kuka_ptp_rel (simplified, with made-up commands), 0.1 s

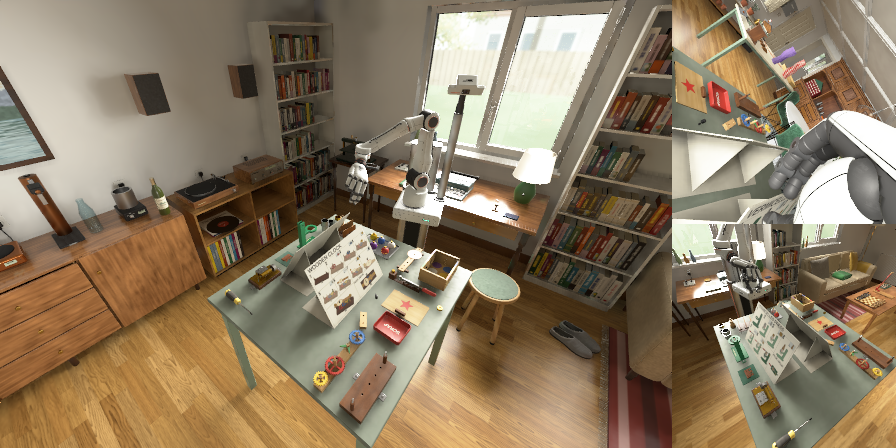R joints 51 -8 123 -94 -60 68, 517 -267 331, 45 -23 -86, 81 51 29, 25, tips 22 43 176, 33 90 178, 9 90 178, -14 57 94, -30 55 85. Torso joints 581. Base. Camera 1767 191 1064, -76 -34 -56, -40 92 -1

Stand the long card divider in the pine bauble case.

PTP_REL {A1 2.16, A2 2.28, A3 -1.61, A4 -1.50, A5 -3.86, A6 -1.22}
